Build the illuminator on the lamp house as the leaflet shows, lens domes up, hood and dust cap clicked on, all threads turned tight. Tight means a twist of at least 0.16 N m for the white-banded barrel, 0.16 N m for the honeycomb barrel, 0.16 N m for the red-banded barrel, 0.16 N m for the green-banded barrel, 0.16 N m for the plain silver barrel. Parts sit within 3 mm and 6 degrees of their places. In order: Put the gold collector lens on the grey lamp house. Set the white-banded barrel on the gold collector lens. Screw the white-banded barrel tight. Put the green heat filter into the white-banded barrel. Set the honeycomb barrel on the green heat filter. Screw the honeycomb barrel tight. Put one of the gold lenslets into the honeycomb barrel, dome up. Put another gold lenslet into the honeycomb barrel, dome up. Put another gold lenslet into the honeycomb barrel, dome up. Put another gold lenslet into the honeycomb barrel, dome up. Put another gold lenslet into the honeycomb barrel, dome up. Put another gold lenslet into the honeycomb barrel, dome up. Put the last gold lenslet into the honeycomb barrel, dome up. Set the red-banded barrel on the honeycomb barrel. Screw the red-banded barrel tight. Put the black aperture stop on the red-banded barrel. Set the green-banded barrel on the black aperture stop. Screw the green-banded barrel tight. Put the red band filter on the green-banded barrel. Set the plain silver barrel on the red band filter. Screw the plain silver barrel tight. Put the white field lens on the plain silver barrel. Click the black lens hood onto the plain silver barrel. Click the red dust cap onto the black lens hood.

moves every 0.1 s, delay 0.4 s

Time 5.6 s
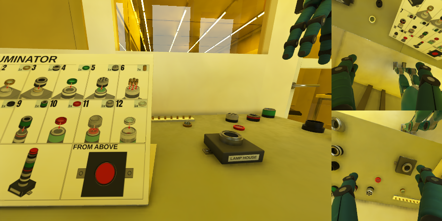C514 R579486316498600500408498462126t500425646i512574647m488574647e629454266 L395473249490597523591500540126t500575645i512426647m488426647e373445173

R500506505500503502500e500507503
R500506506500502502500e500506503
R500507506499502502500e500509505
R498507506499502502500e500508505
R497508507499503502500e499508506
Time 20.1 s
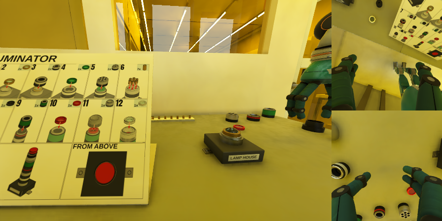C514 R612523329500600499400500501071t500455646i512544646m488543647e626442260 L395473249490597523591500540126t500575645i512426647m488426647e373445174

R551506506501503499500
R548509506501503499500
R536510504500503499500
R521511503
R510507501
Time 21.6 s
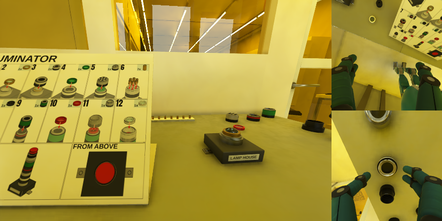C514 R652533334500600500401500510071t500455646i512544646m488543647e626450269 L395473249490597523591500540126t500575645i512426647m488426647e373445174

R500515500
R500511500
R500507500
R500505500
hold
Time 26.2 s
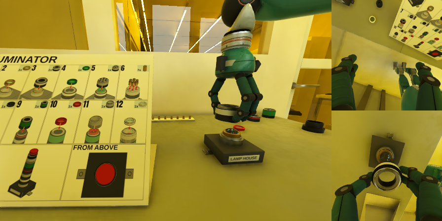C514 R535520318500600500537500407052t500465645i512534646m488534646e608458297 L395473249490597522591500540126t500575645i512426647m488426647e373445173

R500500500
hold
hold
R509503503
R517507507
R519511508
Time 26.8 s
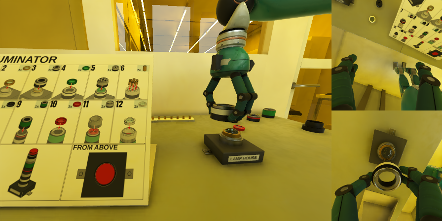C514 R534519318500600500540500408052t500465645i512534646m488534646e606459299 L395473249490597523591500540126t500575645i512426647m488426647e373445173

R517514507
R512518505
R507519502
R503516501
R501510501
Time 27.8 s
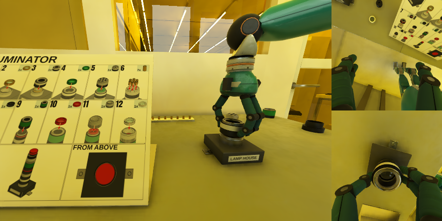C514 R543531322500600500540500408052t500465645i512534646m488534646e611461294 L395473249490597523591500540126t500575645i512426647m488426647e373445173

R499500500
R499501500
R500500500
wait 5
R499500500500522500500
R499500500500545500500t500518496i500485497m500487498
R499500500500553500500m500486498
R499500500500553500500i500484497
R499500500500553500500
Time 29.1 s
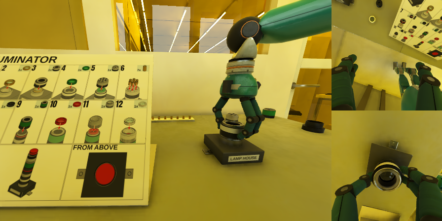C514 R543532322500600500536500407052t500465645i512535646m488534647e611461295 L395473249490597523591500540126t500575645i512426647m488426647e373445173

R499499500500553500500
R499499500500553500500e500498500
R499500500501553500500
R499499500501553500500
R499499500500554500500
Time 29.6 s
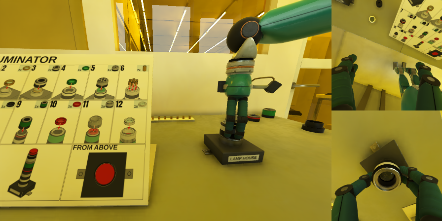C514 R543532322500600500441500419052t500465645i512534646m488534647e611462295 L395473249490597523591500540126t500575645i512426647m488426647e373445173

R498500500500554500500e499498501
R498499500500553500500
R499499500500553500500
R499500500501553500500
R498499500501553500500
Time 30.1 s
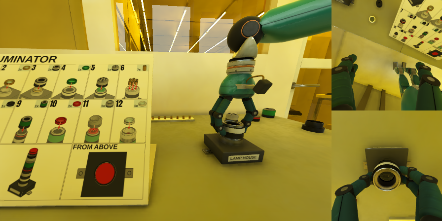C514 R543532321500600500400500509052t500464646i512534646m488533647e611461295 L395473249490597523591500540126t500575645i512426647m488426647e373445173

R498499500500553500500
R498499501500553500500e499497501
R498499501500553500500
R499499500501553500500
R499499501501553500500
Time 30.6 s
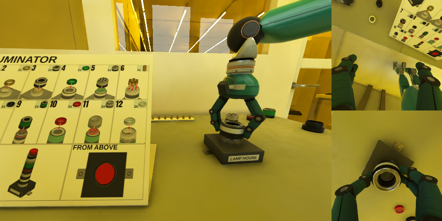C514 R543532321500600500455500589052t500464646i512534646m488533647e611461295 L395473249490597523591500540126t500575645i512426647m488426647e373445173

R498499501501553500500
R498499501501553500500
R499499501501553500500
R499499501500550500500e500497500
R499499501500531500500
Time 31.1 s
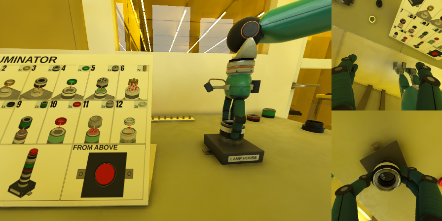C514 R543533321500600500552500586052t500464646i512534646m488533647e611461295 L395473249490597523591500540126t500575645i512426647m488426647e373445173

R499499501501511500500
hold
hold
Rt500514497i500489498m500490498
R499499501500499500500t500505499i500496499m500497499
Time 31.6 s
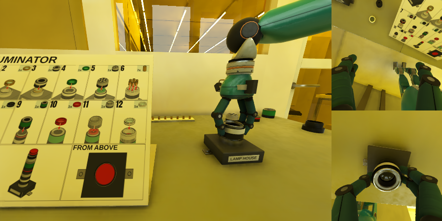C514 R543533321500600499597500524052t500465646i512534647m488534647e611460295 L395473249490597523591500540126t500575645i512426647m488426647e373445173

R500501501500496500500t500499500i500501500m500501500
R500502502500491500500t500498500i500502500m500502500
R500502502500474500500t500497500i500503500m500503500
R500501501500456500500t500497500i500503500m500503500
R501500500500449500500t500497500
R501500499500448500500
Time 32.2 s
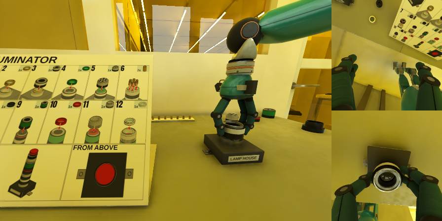C514 R543533322500600500596500530056t500463646i512536647m488536647e611460295 L395473249490597523591500540126t500575645i512426647m488426647e373445173

R500500500499447500500m500502500
R500500500499448500500m500501500e500497500
R500500500500448500500t500501500
R500499500500448500500
R500501499499448500500
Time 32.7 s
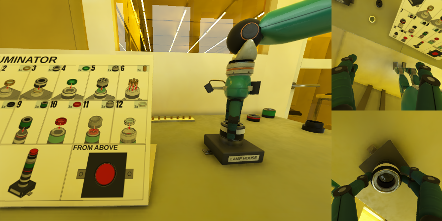C514 R543533322500600500534500594062t500460646i512538647m488538647e611461295 L395473249490597523591500540126t500575645i512426647m488426647e373445173

R500500500499448500500
R500500501500448500500
R500500500500448501500
R500500500500448501500
R500500500500448500500e500498500
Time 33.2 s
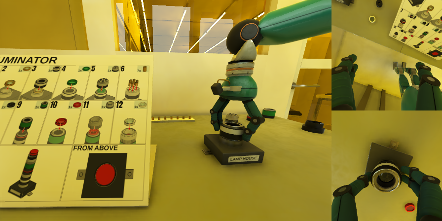C514 R543533322500600500439501579061t500460646i512538647m488539647e611461295 L395474249490597522591500540126t500575645i512426647m488426647e373445173

R500500500500448500500
R500499500499448500500
R500499500500448500500
R500500500500448500500
R500501500500448500500
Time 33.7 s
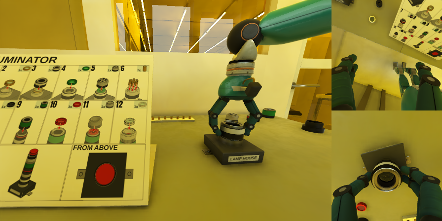C514 R543533322500600500400500501061t500460646i512538647m488539647e611461294 L395473249490597522591500540126t500575645i512426647m488426647e373445173

R500500500500448500500e498499501
R500500500500448500500
R500500500500448500500
R500500500500448500500
R500500500500448500500
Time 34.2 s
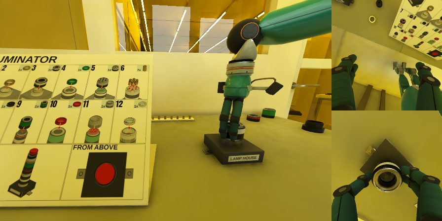C514 R543533322500600500453500412061t500460646i512538647m488539647e611461295 L395473249490597523591500540126t500575645i512426647m488426647e373445173

R500500500500448500500
R500500500499451500500e500497500
R500500500499470500500
R499500500500490500500
R500501500
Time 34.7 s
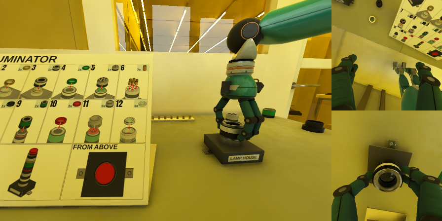C514 R543533322500600500540500408061t500460646i512538647m488539647e611462295 L395473249490597523591500540126t500575645i512426647m488426647e373445173

hold
Rt500504500i500496500m500496500
Rt500505500i500495500m500495500
Rt500505500i500495500
R500500500500501500500t500505500i500499500m500499500
R500500500500502500500i500497499m500497499
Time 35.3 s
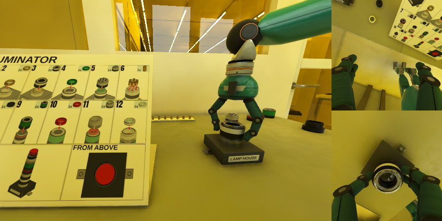C514 R543533322500600500570500429060t500461646i512538647m488538647e611462295 L395474249490597523591500540126t500575645i512426647m488426647e373445173

R500500500500504500500t500510498i500492499m500492498
R500500500500509500500t500516496i500487498m500486497
R500500500500526500500t500518495i500486497m500485497
R500500500501543500500t500519495i500485497m500485497
R500499500501550500500
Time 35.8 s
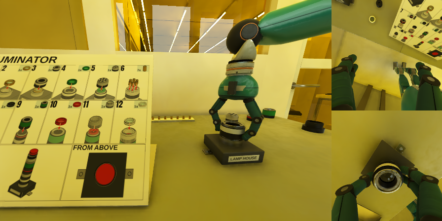C514 R543533322500600500568500426053t500465646i512535646m488536647e611462295 L395473249490597523591500540126t500575645i512426647m488426647e373445173

R499499500500552500500
R499499500500552500500
R499499500500552500500
R499499500501552500500e499496500
R498499500501552500500
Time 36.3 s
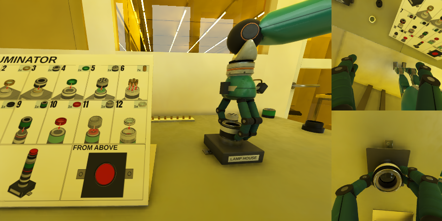C514 R543533322500600500498500400051t500466645i512534646m488535646e611462295 L395473249490597523591500540126t500575645i512426647m488426647e373445173

R498499501501552500500
R498499501500552500500
R498499501500552500500
R498499502501552500500
R498499502501552500500
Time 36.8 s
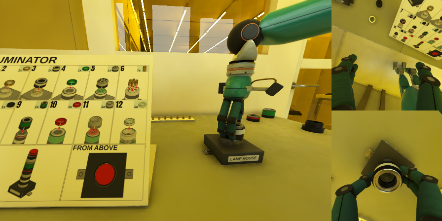C514 R543534321500600500415500447051t500466645i512534646m488535646e611461294 L395474249490597523591500540126t500575645i512426647m488426647e373445173

R499499502501552500500
R499499502501553499500e499497501
R499499502501553499500
R499499502501552500500
R500499502501552500500
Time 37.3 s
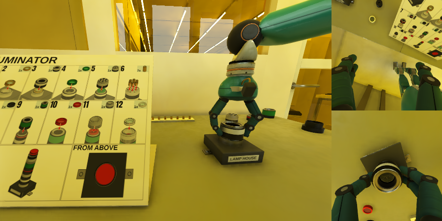C514 R543534321500600499409500542051t500465645i512533646m488534646e611462294 L395474249490597523591500540126t500575645i512426647m488426647e373445173

R500499502500552500500
R500499502500552500500
R500499502500552500500e500498500
R500499502501552499500
R501498502501553499500
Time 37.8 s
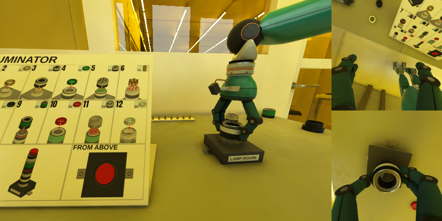C514 R543533321500600500487500599051t500465645i512533646m488534646e611461295 L395473249490597523591500540126t500575645i512426647m488426647e373445173

R501498502500553500500
R501499501500552500500
R501498501501549500500e498495500
R500498501501530500500
R500498501500510500500
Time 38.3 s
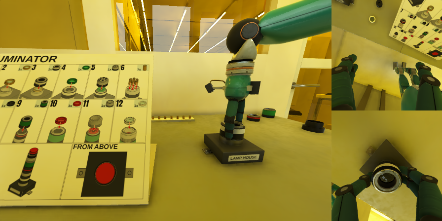C514 R543533321500600500569500572051t500465645i512533646m488534646e611461295 L395473249490597523591500540126t500575645i512426647m488426647e373445173

hold
R500498501500500500500
Rt500515497i500490499m500490499
Rt500505500i500497500m500497500
Rt500499500i500501500m500501500
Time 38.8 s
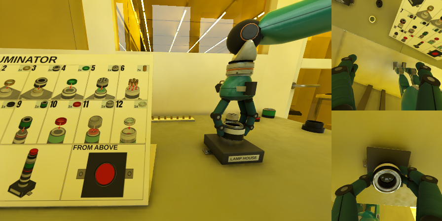C514 R543534322500600500597500523051t500465645i512533646m488534646e611460295 L395473249490597523591500540126t500575645i512426647m488426647e373445173

R501500501500497500500t500498500i500502500m500502500
R500500500500491500500t500497500i500503500m500503500
R500501500500474500500t500498500i500503500m500503500
R500501499500457500500t500498500
R500500499500449500500m500501500
R500500500500448500500i500501500
R500500500499448500500i500501500
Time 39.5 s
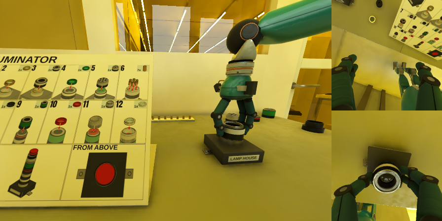C514 R543533322500600500594500534058t500462646i512536647m488537647e611460295 L395473249490597523591500540126t500575645i512426647m488426647e373445173

R500500500499448500500
R500500500500448500500i500501500
R500500500500448500500
R500500500500448500500e500498500
R500500500500448500500
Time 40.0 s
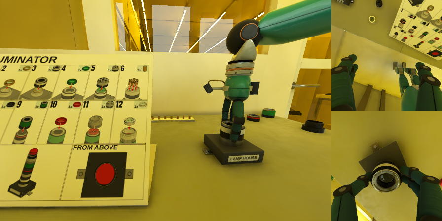C514 R543533322500600500515500599061t500460646i512538646m488538647e611461295 L395473249490597523591500540126t500575645i512426647m488426647e373445173

R500500500500448500500
R501500500499448500500
R501500500499448500500
R500500500500448500500
R499500500500448500500e500497500
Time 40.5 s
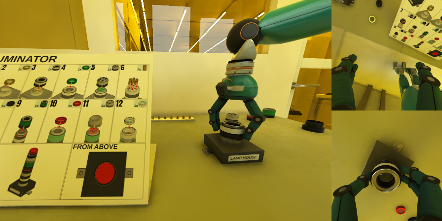C514 R543533322500600500425500567061t500460646i512538646m488538647e611461295 L395473249490597523591500540126t500575645i512426647m488426647e373445173

R500500500499447500500
R500499500499448500500
R500501500500448500500
R500500500500448501500
R500500500500448500500
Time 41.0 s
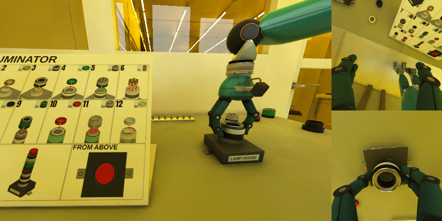C514 R543533322500600500401500483061t500460646i512538646m488538647e611461295 L395473249490597523591500540126t500575645i512426647m488426647e373445173

R500500500500448500500
R500500500500448500500
R500500500500448500500e499496500
R500500500499448500500
R500499500500448500500
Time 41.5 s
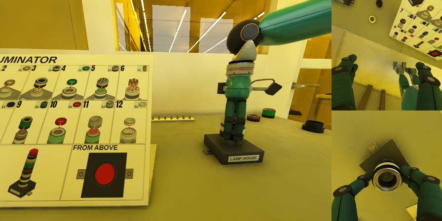C514 R543534322500600500470500405061t500460646i512538646m488538647e611462295 L395474249490597523591500540126t500575645i512426647m488426647e373445173

R500501500500452500500
R500500500500470500500
hold
R500500500500498500500
hold
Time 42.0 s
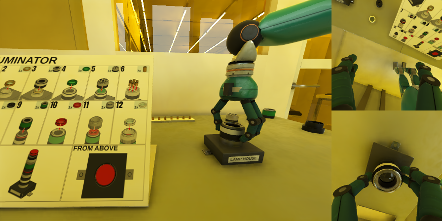C514 R543534322500600500562500422061t500460646i512538646m488538647e611462295 L395474249490597522591500540126t500575645i512426647m488426647e373445173

hold
R500500500500501500500t500504500i500496500m500496500
Rt500505500i500495500m500495500
R500500500500501500500t500505500m500495500
R500500500500502500500t500505500i500495500m500500499
R500500500500504500500t500504499i500498500m500497500
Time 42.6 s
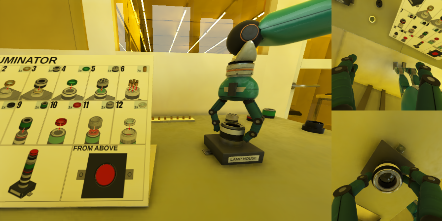C514 R543534322500600500569500428061t500460646i512538646m488538647e611462295 L395474249490597523591500540126t500575645i512426647m488426647e373445173

R499500500500508500500t500511498i500493499m500491499
R500500500500525500500t500517496i500488498m500486498
R500499500500543500500t500518495i500486497m500485497
R500499500500551500500t500519495i500485497m500484497
R499499500501552500500
